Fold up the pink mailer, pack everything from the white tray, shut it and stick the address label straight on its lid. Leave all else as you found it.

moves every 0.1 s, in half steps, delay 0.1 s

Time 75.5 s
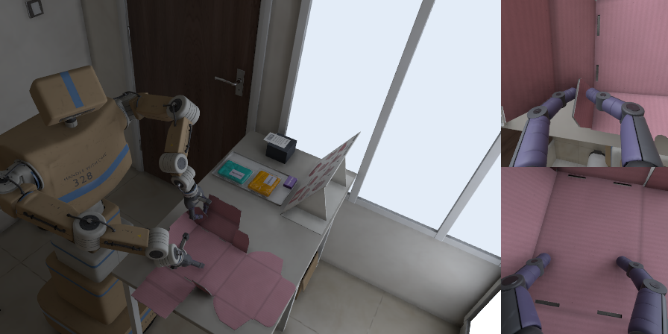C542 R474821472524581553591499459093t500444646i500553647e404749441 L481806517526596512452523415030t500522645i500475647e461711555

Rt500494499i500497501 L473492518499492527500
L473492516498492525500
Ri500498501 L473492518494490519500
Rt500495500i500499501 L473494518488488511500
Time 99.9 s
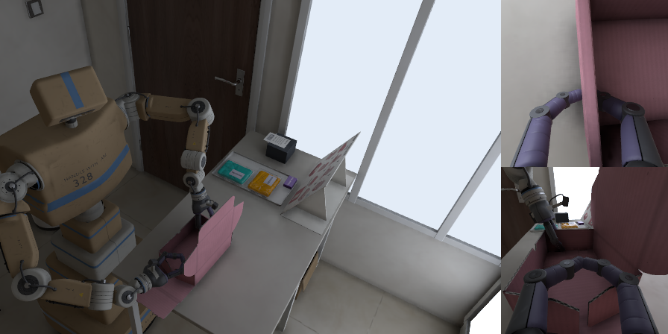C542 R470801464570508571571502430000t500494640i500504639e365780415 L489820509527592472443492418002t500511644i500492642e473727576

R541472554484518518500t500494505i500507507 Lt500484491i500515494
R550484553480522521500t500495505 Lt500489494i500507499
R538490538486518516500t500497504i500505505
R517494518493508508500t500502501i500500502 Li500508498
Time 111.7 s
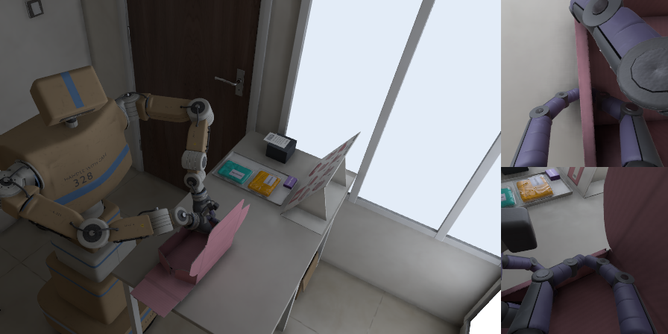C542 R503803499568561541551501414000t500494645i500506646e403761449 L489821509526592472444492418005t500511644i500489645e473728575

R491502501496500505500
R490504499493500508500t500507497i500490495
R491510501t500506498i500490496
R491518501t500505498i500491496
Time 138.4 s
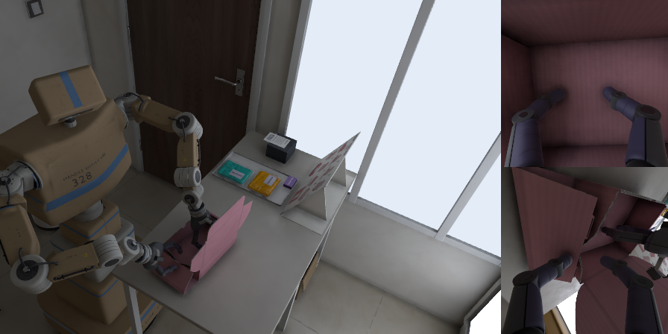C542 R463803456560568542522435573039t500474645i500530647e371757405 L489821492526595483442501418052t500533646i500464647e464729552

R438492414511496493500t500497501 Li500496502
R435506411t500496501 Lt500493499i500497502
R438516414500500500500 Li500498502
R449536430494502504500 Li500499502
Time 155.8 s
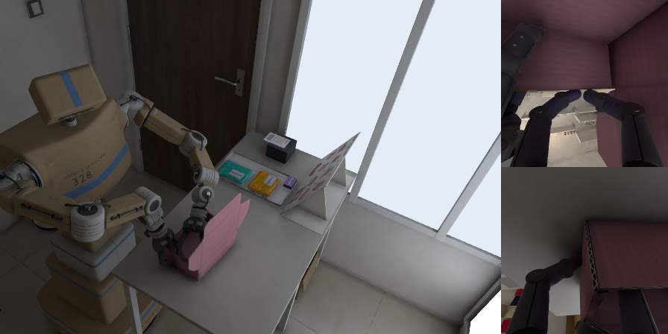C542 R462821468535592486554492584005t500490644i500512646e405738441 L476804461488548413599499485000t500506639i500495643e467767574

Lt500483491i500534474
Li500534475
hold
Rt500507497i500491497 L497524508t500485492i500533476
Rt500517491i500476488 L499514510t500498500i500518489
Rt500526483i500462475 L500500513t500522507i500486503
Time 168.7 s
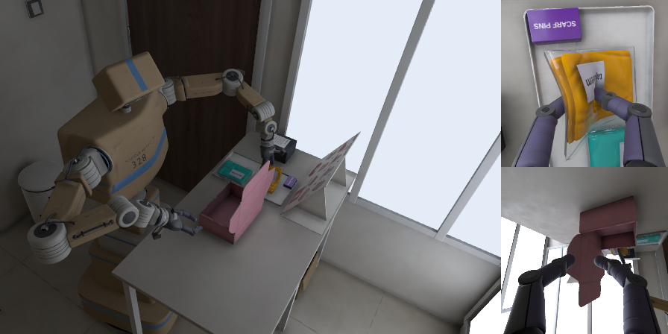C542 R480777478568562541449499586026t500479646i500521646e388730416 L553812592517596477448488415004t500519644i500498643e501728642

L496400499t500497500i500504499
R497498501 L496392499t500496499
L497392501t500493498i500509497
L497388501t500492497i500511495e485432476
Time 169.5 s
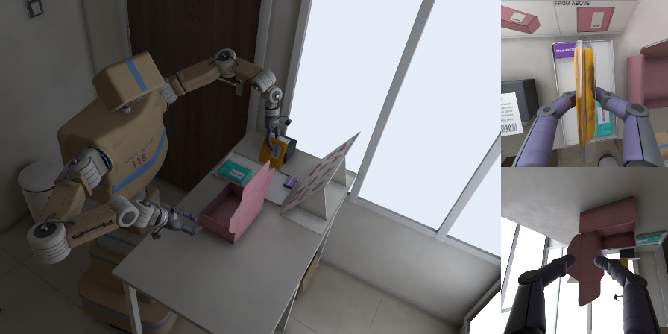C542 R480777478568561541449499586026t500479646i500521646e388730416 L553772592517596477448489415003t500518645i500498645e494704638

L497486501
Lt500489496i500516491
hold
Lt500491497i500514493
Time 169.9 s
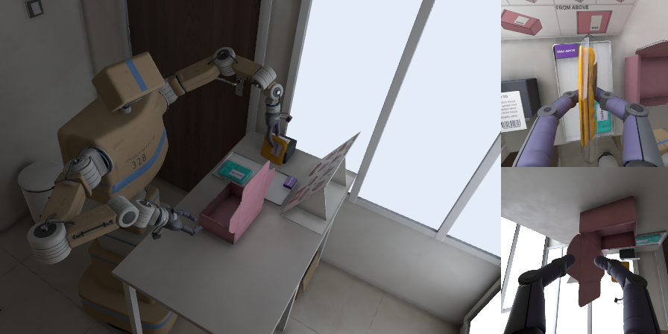C542 R480777478568562541449499586026t500479646i500521646e388730416 L553771592516596477448488415001t500516645i500498645e494703637

Lt500492497i500513493
L499500504t500493498i500512494
Li500511495
L499498504t500494498i500510495
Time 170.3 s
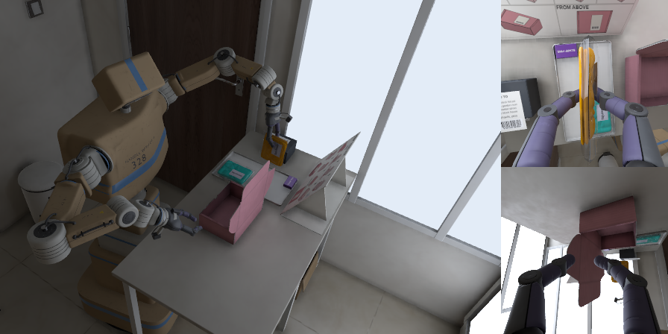C542 R480777478568562541449499586026t500479646i500521646e388730416 L553771592516596477448489415002t500517645i500498646e494703637

Li500510495
Lt500495499i500509496
Lt500496499i500507497
Lt500497499
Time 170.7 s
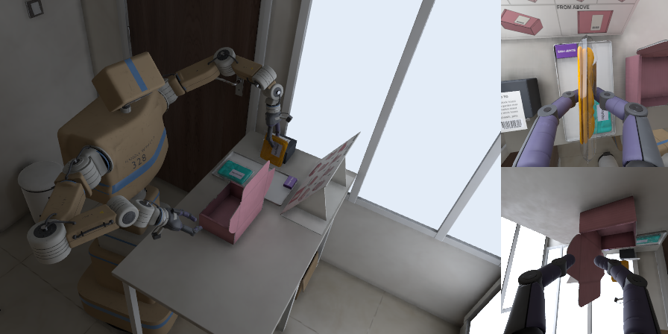C542 R480777478568562541449499586026t500479646i500521646e388730416 L553771592516596477448489415004t500517646i500497647e494703637

Lt500497499i500506497
Li500505498
Lt500498499i500504498
hold
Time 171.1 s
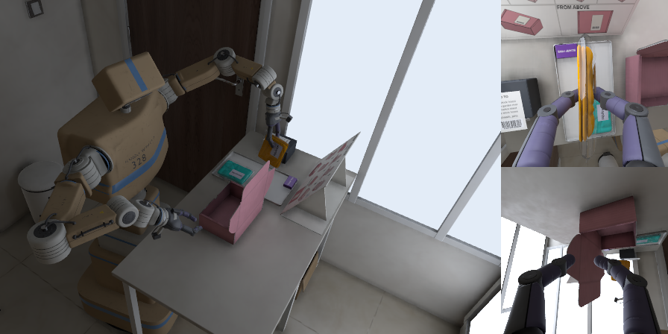C542 R480777478568562541449499586026t500479646i500521646e388730416 L553771592516596477448489415006t500518646i500496647e494703637

Li500504498
hold
Lt500495499i500507497
Li500508497
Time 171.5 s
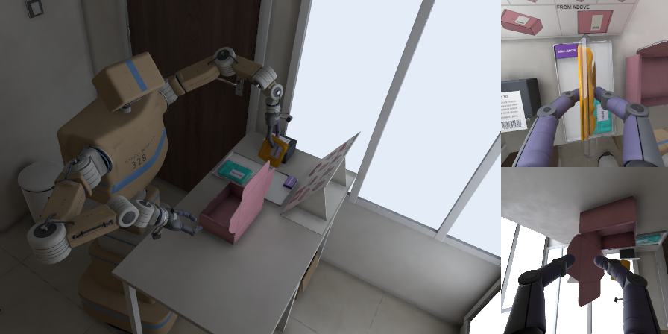C542 R480777478568562541449499586026t500479646i500521646e388730416 L553771592516596477448489415006t500519646i500496647e494703637

Lt500494498i500508496
Li500507497
Lt500496499i500505498
Lt500497499
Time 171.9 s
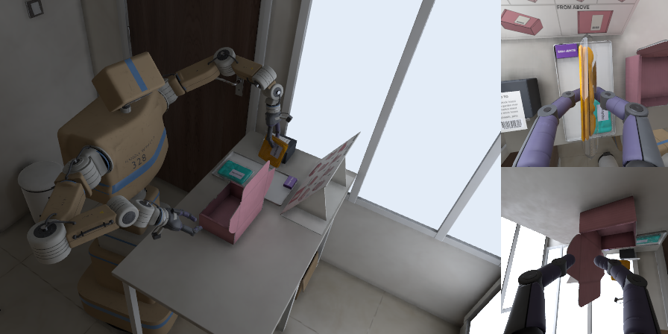C542 R480777478568562541449499586026t500479646i500521646e388730416 L553771592516596477448489415005t500518646i500496647e494703637

Li500504498
Lt500498499
Li500503498
Li500503499
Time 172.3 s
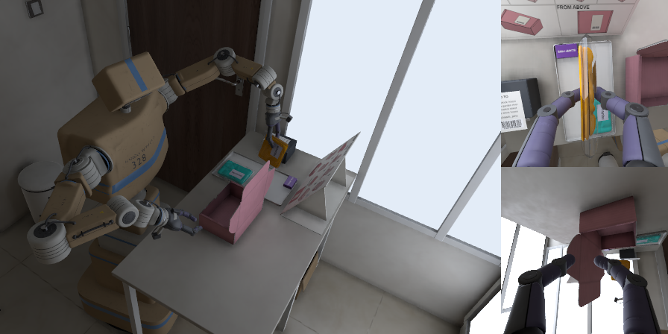C542 R480777478568562541449499586026t500479646i500521646e388730416 L553771592516596477448489415007t500520646i500496647e494703637

Lt500496499i500505498
Lt500494498i500508496
Lt500493498i500509496
Lt500494498
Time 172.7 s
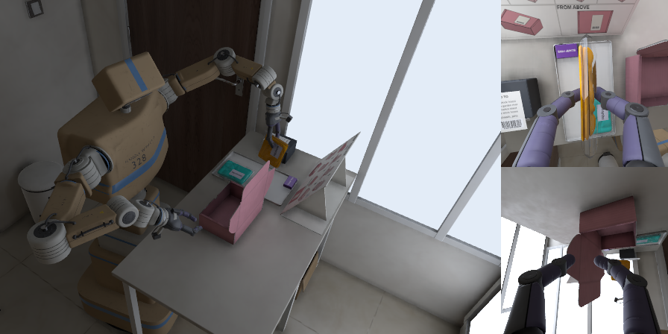C542 R480777478568562541449499586026t500479646i500521646e388730416 L553771592516596477448489415005t500519646i500497646e494703637

Li500507497
hold
Lt500496499i500506498
L489498496498502499500
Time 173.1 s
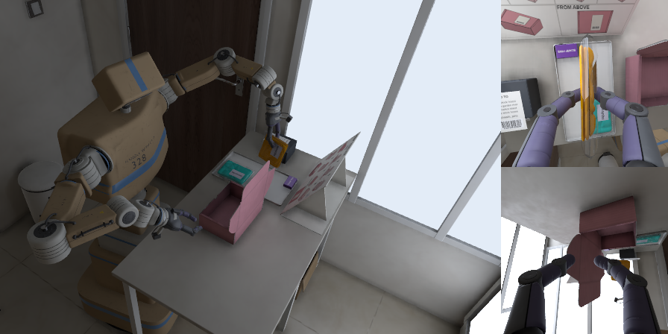C542 R480777478568562541449499586026t500479646i500521646e388730416 L553771592516596477448489415005t500518646i500496647e494703637

L469498485496502501500i500505498
L442496470493502502500t500497499i500505498
L420496456491502503500i500504498
L410498442487504502500t500498499
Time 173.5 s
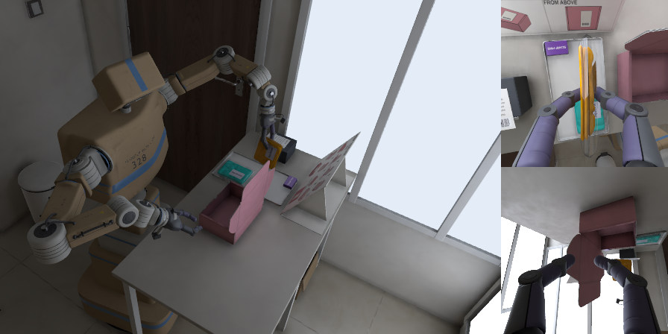C542 R480777478568561541449499586026t500479646i500521646e388730416 L542771586515595473447485417006t500519646i500496647e492704644

L412498430487506502500i500503498
L425498422486506504500i500503499
L437498411486504504500t500496499i500504498
L446498402486504504500t500494498i500508497
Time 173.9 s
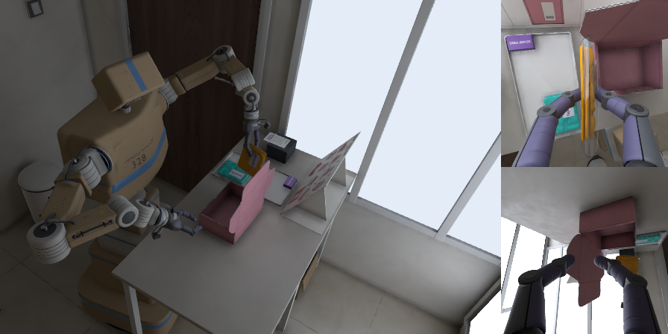C542 R480777478568562541449499586026t500479646i500521646e388730416 L526771569514592463444476420007t500519646i500496647e493706644

L455498396486504504500e516500446
L460498394486506504500
L461496394484506503500t500496499i500506498
L463498397485504501500i500505498
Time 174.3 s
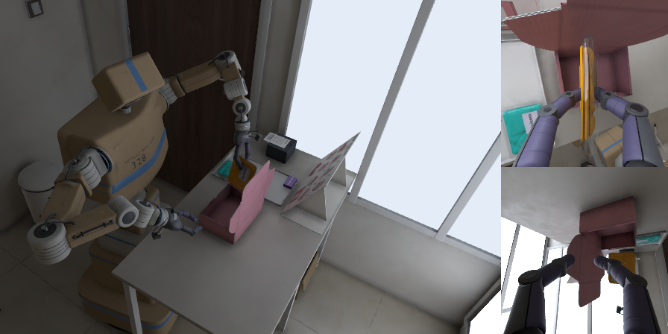C542 R480777478568562541449499586026t500479646i500521646e388730416 L517771546510589455442468425005t500519646i500496647e496706631

L464504399487504502500t500497499i500504498
L468514411489504501500t500497499i500504498
L473526428490502499500i500503498
L480544451t500498499
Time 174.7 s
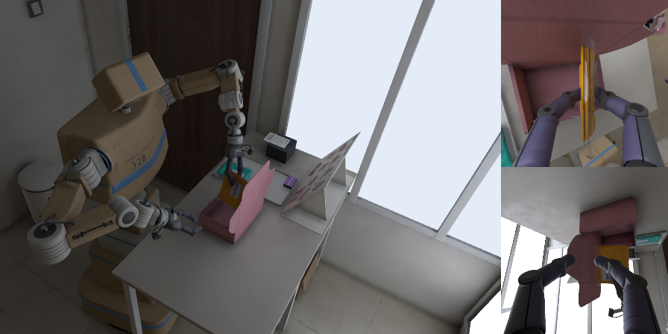C542 R480777478568561541449499586026t500479646i500521646e388730416 L511774527508585448441462429007t500519646i500496647e498709618

L487562470499500497500i500503499
L492574485501498496500t500497499i500505498
L496580494503498497500t500494499i500508497
L499582504506496496500t500493498i500510496
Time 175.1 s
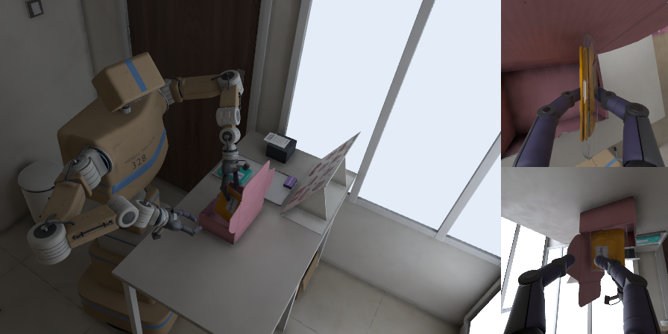C542 R480777478568562541449499586026t500479646i500521646e388730416 L509790522510586449441464428006t500519646i500496647e500718611

L504572514506496494500t500494498i500509496
L508564522508496494500t500496498i500507497e504526489
L510552527508496494500t500497499i500505498e503518492
L510546527508496494500t500498499i500504498
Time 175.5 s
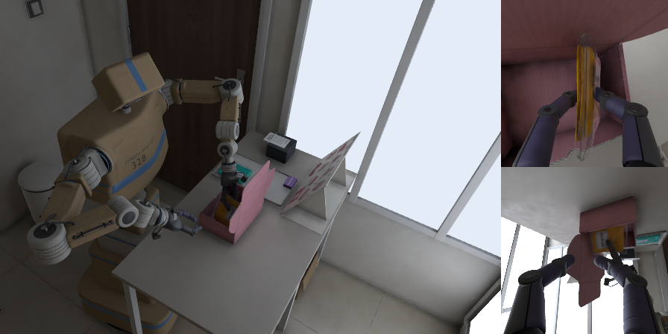C542 R480777478568561541449499586026t500479646i500521646e388730416 L511804525515588455442470424005t500517646i500496647e501724609

L509542522508496494500t500498500i500504498
L508540520508496494500t500498500i500504498
L508540520508496494500t500499500
L507536517508496494500
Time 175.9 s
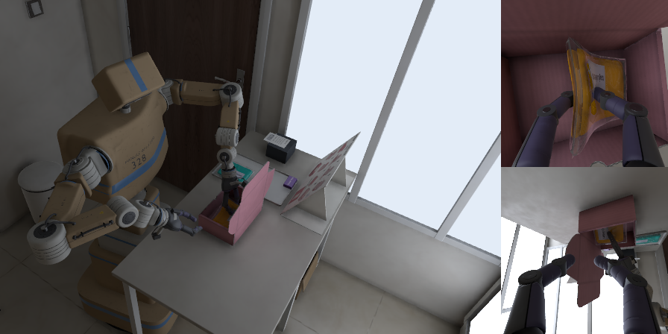C542 R480777478568561541449499586026t500479646i500521646e388730416 L513814529519590460443477421006t500518646i500495648e502728607

L506526515
L503514511503498497500
L500506506i500504498
hold
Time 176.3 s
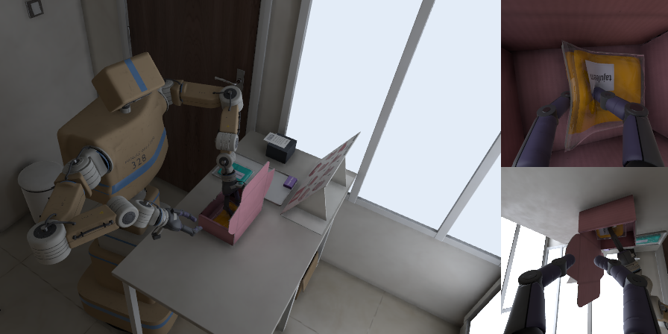C542 R480777478568561541449499586026t500479646i500521646e388730416 L514818531522591463444481419007t500518646i500494648e502730606

L499498502
hold
Li500505498
Li500506498
L499496502
hold
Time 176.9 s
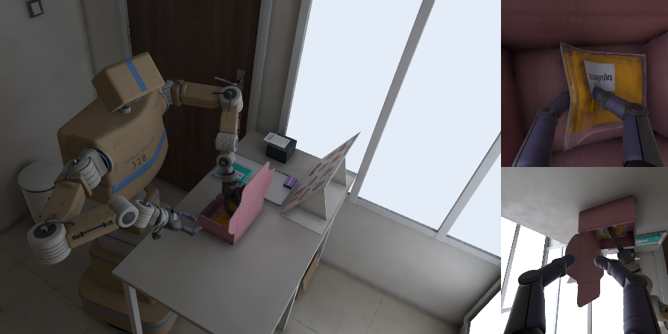C542 R480777478568561541449499586026t500479646i500521646e388730416 L515818531522591463444481419007t500518646i500494648e502730606

Li500505498
L499498504
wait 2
L499498502t500501500i500499499
Lt500506500i500488499
Lt500509500i500481498
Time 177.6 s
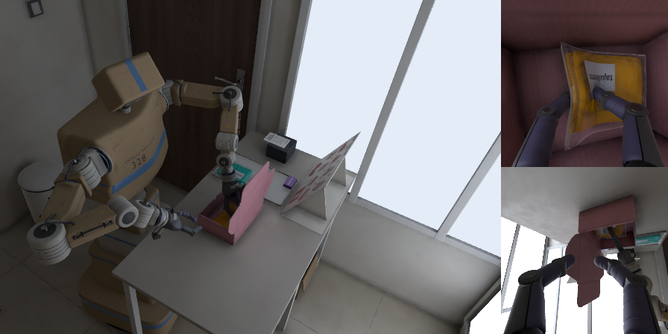C542 R480777478568561541449499586026t500479646i500521646e388730416 L515818531522591463444481419010t500519646i500492648e502730606

Lt500509500i500481498
Lt500507500i500485498
Li500489498
Lt500503500i500493499
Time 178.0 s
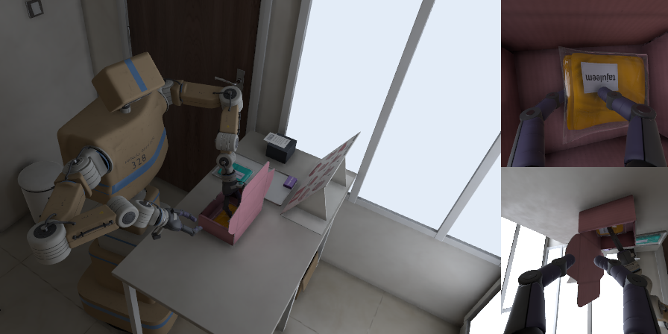C542 R480777478568561541449499586026t500479646i500521646e388730416 L515818531522591463444481419040t500528646i500472646e502730606

Lt500501500i500497500
Lt500494499i500510499
Lt500488498i500519497
Lt500486497i500523495
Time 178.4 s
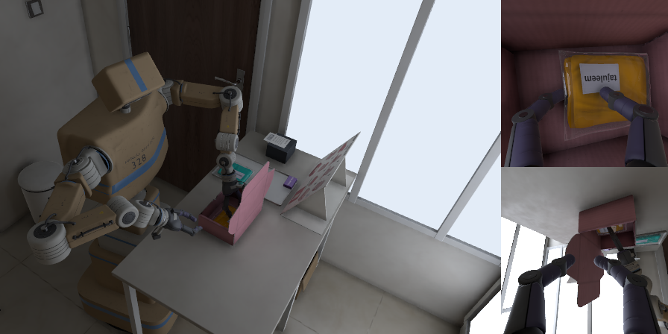C542 R480777478568561541449499586026t500479646i500521646e388730416 L515818531522591464444481419040t500527645i500470646e502730606

Lt500489497
Lt500494499i500509499
Lt500498501i500502501
Lt500500502i500499502
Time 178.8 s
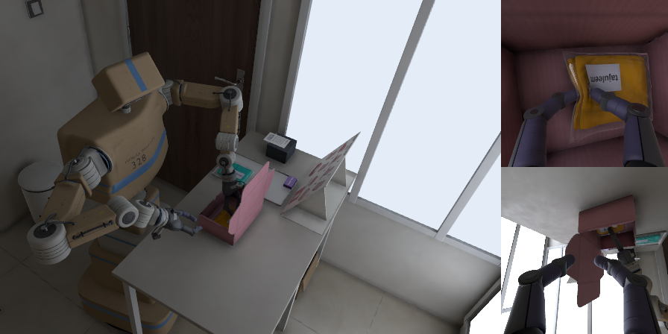C542 R480777478568561541449499586026t500479646i500521646e388730416 L515818531522591464444481419013t500516643i500486643e502730606

L503496511505498497500
L508496520510496495500i500500501
L509492522510496495500
L509488522508496496500t500499500i500500501
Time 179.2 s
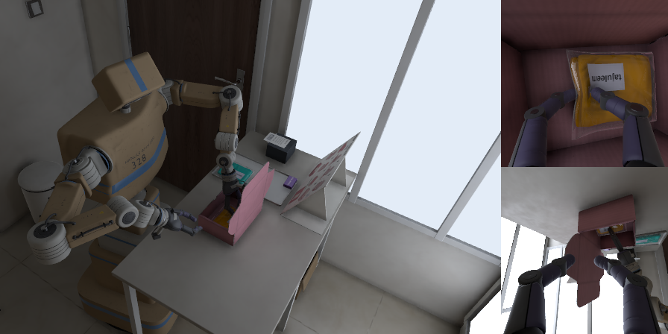C542 R480777478568561541449499586026t500479646i500521646e388730416 L516818534524592468445486418018t500518645i500483646e501728605

L506472521i500501500
L498452518498500499500i500501500
L493430515495502503500
L491410514492504506500
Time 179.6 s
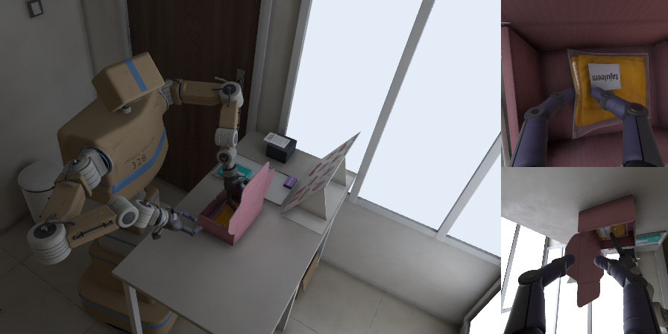C542 R480777478568561541449499586026t500479646i500521646e388730416 L517811538526592469446487417019t500517646i500482647e501722609

L491398516489506507500t500505500i500496500
L491400516489506507500t500511500i500490500
L492430510492504506500
L494470504
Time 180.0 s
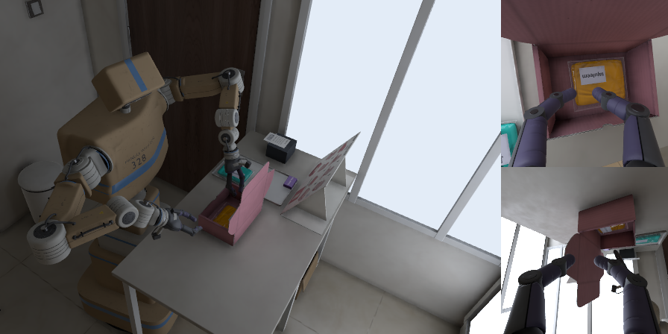C542 R480777478568561541449499586026t500479646i500521646e388730416 L515790540521590461443479420030t500524646i500477647e500713620

hold
L499498502
L499498504500498500500t500505500i500495500
L499496510500484506500t500515500i500485500
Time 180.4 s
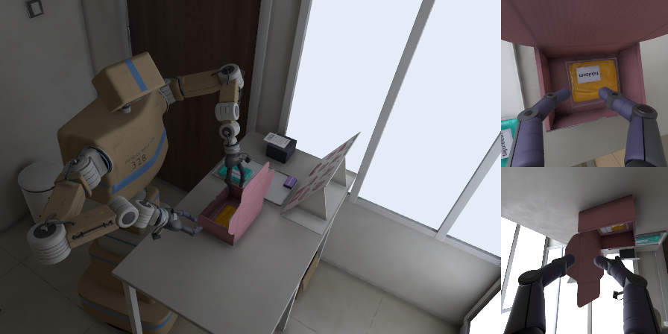C542 R480777478568561541449499586026t500479646i500521646e388730416 L515789540520590461443478421038t500528645i500473646e500713620

L497494516497464514500e498494499
L494492525497442522500e497492501
L493490534495424528500t500504500e499496504
L492490537495414534500e499498504
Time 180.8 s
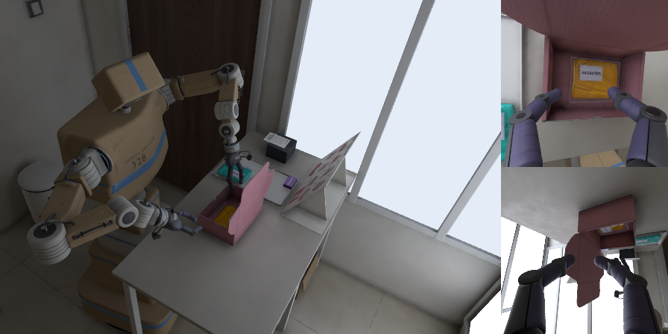C542 R480777478568561541449499586026t500479646i500521646e388730416 L514788544520592466474471408066t500542645i500459647e499711621

L494490536495414534500
L494490536496414530500
L494488538496412530500e494486504
L494490538497410528500e491476503
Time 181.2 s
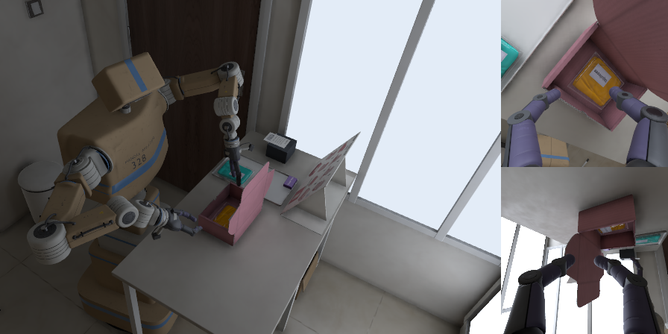C542 R480777478568561541449499586026t500479646i500521646e388730416 L513787552517595474541469414068t500543646i500458646e499710623

L494488536497410527500e489472503
L492490535499410523500e491478503
L494490538499410521500e491480503
L496492537499410521500e491482503
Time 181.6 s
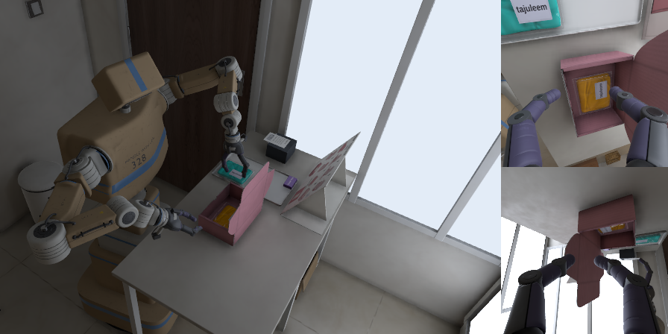C542 R480777478568561541449499586026t500479646i500521646e388730416 L512785559514597482590480460068t500543646i500458646e496705624

L499494535499410521500e491482501
L505498535501408517500e494488498
L511502535504410512500e494488494
L514504534506410508500e495492490
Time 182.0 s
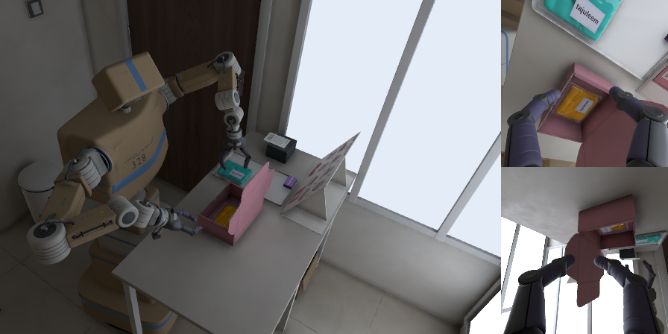C542 R480777478568561541449499586026t500479646i500521646e388730416 L513784567510599490596493526068t500543646i500458646e495701625

L512504534504408506500e494490487
L512504534504406506500e499496489
L514504534505408504500e497494489
L515504537506408502500e499498489
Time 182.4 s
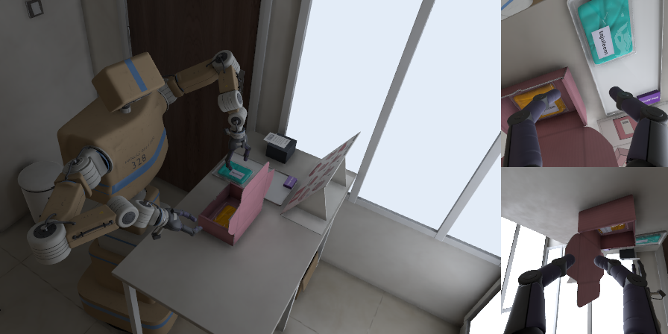C542 R480777478568561541449499586026t500479646i500521646e388730416 L516786574508600500559495581068t500543646i500458646e494700623

L514504534506410500500e499500489
L514506534505408497500e500500487
L514504534506408496500e502504488
L513504536508408494500e501500485
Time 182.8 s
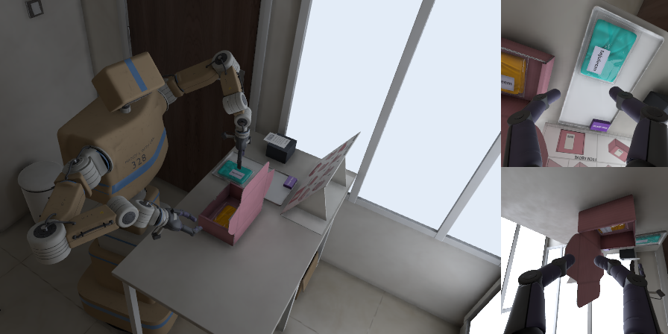C542 R480777478568561541449499586026t500479646i500521646e388730416 L519787581505600508496492600068t500543646i500458646e494700622

L513506536509408492500e501504484
L514504534509408491500e502504482
L512506534509410492500e502506482
L512504527507426492500
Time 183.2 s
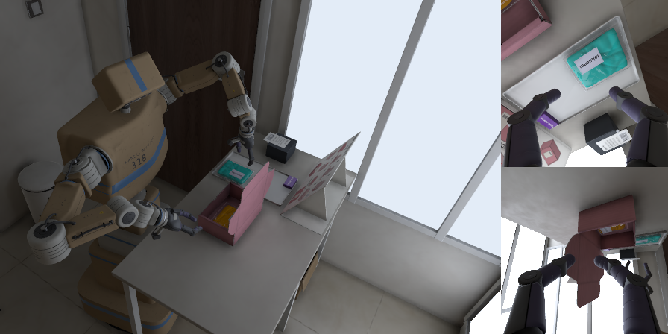C542 R480777478568561541449499586026t500479646i500521646e388730416 L522789588501598517433488574068t500543646i500458646e494700619

L508502522506446494500
L504500514503470497500
L500498506503490499500
L497498503
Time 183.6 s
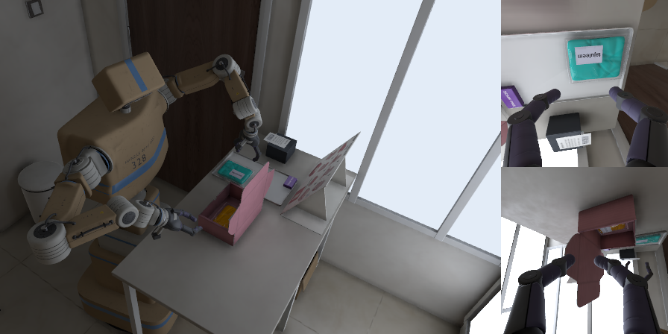C542 R480777478568561541449499586026t500479646i500521646e388730416 L524790592498598520412488546068t500543646i500458646e495702618

L497498501500500500500
L497502501
L497520503
L497542503
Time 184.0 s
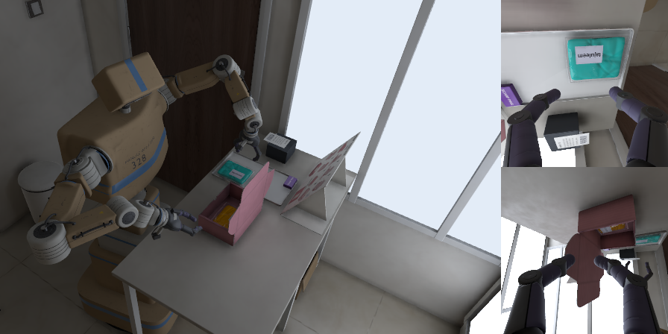C542 R480777478568561541449499586026t500479646i500521646e388730416 L524790592498598521412488546068t500543646i500458646e495703618

L497570501
L496588499
L496586501e521554488
L496570501499502497500e515542488
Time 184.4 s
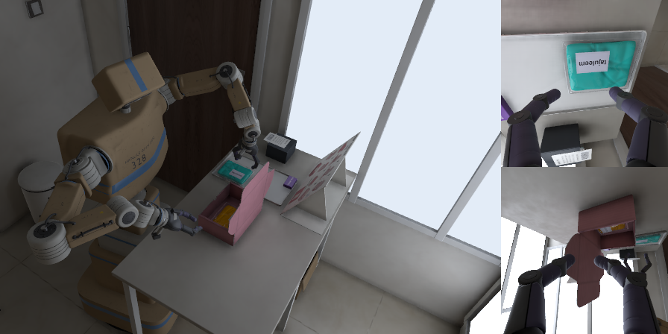C542 R480777478568562541449499586026t500479646i500521646e388730416 L523806591497598521412487546068t500543646i500458646e500713616

L497552501
L497538501
L497528501e508532496
L497520501e506528500
